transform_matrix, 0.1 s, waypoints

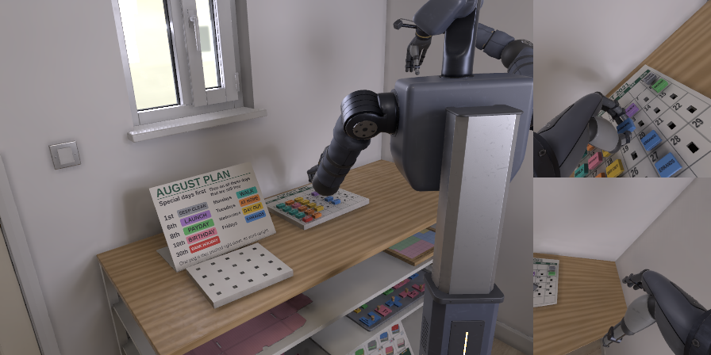R 614 -55 576, 0 0 -100, 100 0 0, 96, tips 15 -12 123, 21 106 124, 4 106 125, -13 107 122, -28 104 102. L 675 302 82, 6 2 -100, -86 -50 -6, 17, tips 15 -31 124, 23 -63 125, 6 -62 125, -10 -43 56, -22 -42 51. Base. Camera -994 406 745, 94 7 -34, 6 -100 -6
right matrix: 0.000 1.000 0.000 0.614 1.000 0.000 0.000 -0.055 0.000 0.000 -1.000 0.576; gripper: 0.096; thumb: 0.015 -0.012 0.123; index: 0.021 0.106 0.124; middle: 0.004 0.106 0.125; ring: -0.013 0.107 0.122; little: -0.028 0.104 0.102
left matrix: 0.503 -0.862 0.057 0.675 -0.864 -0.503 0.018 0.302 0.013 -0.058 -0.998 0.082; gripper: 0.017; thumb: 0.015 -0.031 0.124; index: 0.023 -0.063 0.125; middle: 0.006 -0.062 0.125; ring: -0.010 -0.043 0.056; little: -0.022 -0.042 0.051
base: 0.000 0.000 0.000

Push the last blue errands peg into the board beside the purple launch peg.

left matrix: 0.579 -0.814 0.057 0.688 -0.816 -0.577 0.041 0.296 -0.001 -0.070 -0.998 0.079; gripper: 0.001; thumb: 0.016 -0.046 0.119; index: 0.023 -0.056 0.123; middle: 0.006 -0.054 0.122; little: -0.021 -0.041 0.051
base: 0.000 0.000 -0.001
